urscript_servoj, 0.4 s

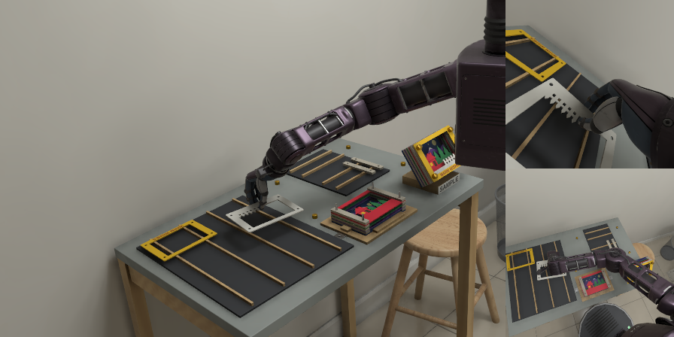R joints 68 3 -86 66 28 -76 92, 605 62 67, 7 8 -99, 94 -34 4, 18, tips 14 25 105, 18 55 105, 3 54 105, -11 53 102, -23 51 92. Torso joints 683. Base. Camera -202 1264 834, 51 -75 -42, -85 -51 -11
servoj([1.1795, 0.0549, -1.4984, 1.1594, 0.4968, -1.3309, 1.6114])
rq_move(200)
set_thumb([0.014, 0.025, 0.105])
set_index([0.018, 0.055, 0.105])
set_middle([0.003, 0.054, 0.105])
set_ring([-0.011, 0.053, 0.102])
set_little([-0.023, 0.051, 0.092])
set_torso([0.683])
set_base([0.000, 0.000, 0.0000])

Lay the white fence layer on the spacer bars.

servoj([1.1943, 0.1903, -1.5270, 1.3785, 0.5344, -1.2651, 1.5041])
rq_move(247)
set_thumb([0.014, 0.038, 0.101])
set_index([0.018, 0.049, 0.104])
set_middle([0.004, 0.051, 0.104])
set_ring([-0.010, 0.051, 0.102])
set_little([-0.023, 0.052, 0.092])
set_base([0.000, 0.000, 0.0001])
